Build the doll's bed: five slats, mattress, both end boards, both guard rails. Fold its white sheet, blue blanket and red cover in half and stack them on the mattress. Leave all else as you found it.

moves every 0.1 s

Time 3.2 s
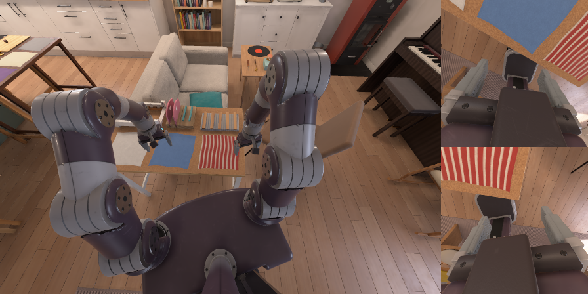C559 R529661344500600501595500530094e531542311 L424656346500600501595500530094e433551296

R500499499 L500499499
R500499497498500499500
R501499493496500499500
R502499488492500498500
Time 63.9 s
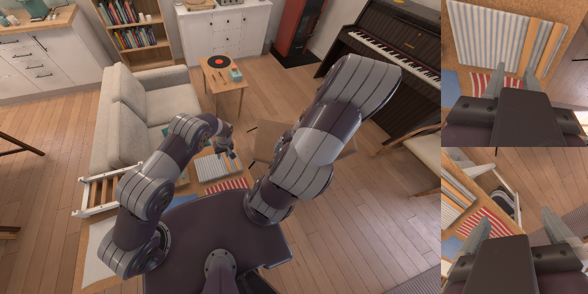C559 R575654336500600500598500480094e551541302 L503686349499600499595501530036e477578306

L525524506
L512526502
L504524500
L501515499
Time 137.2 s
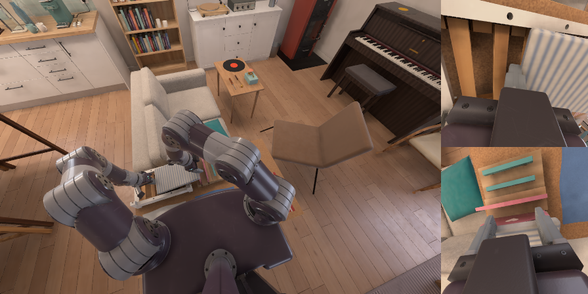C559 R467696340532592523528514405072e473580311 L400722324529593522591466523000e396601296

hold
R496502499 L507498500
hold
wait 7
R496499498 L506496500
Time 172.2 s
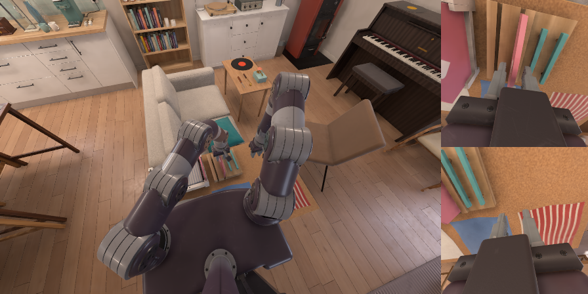C559 R548694355499600500595501530030e545569337 L497706355500600499595500530031e478596316

L499516498
L499511498
L500505499
hold
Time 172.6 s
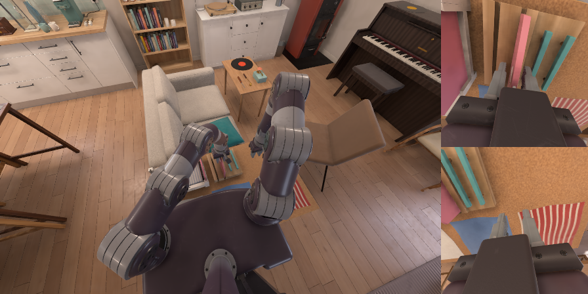C559 R548694355499600500595501530030e545569337 L497713355500600499595500530031e478600317

hold
hold
L499499499500500500469
hold
hold
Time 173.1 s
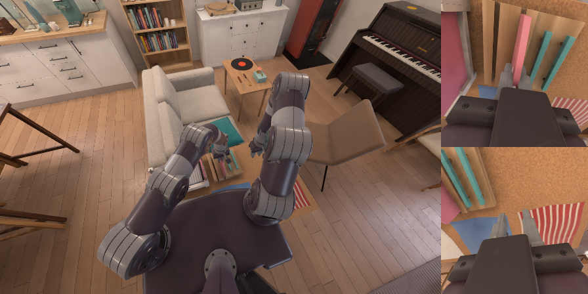C559 R548694355499600500595501530030e545569337 L497713355500600500595500530012e478600317

hold
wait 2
L499497499
L500493499
L500489499
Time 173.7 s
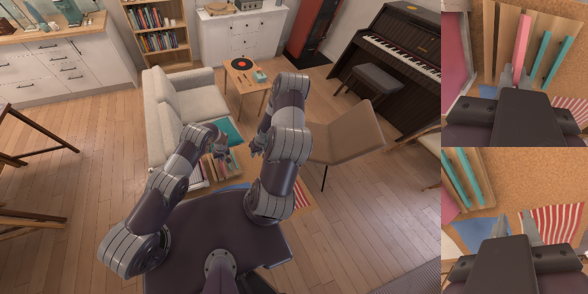C559 R548694355499600500595501530030e545569337 L497711355500600500595500530012e478599317

L499486498
L499485498
L499485499
L500485499
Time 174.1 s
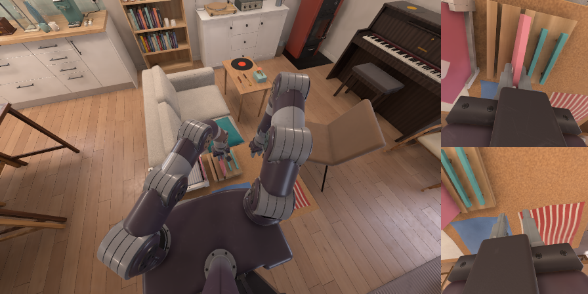C559 R548694355499600500595501530030e545569337 L497705355500600500595500530012e478594316

L500486499
L499488499
L499491499
hold
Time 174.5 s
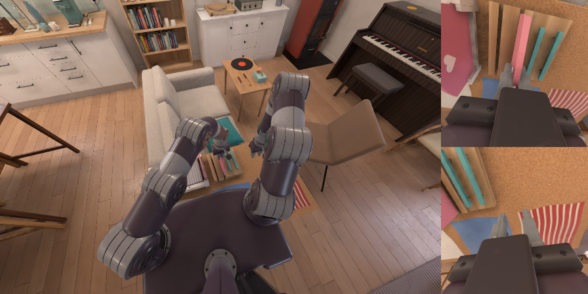C559 R548694355499600500595501530030e545569337 L497701355500600500595500530012e477590316

hold
hold
L500490499
L499481499
L499470499
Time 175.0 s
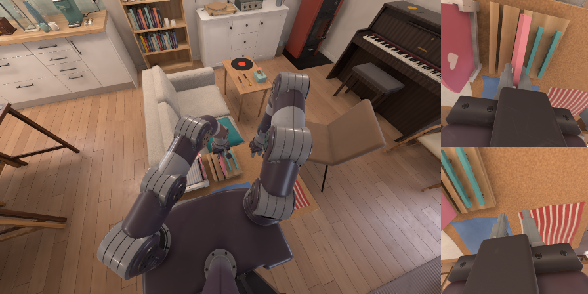C559 R548694355499600500595501530030e545569337 L497698355500600500595500530012e477587315

L499463498
L498460498500500500500
L496461497
L492463496
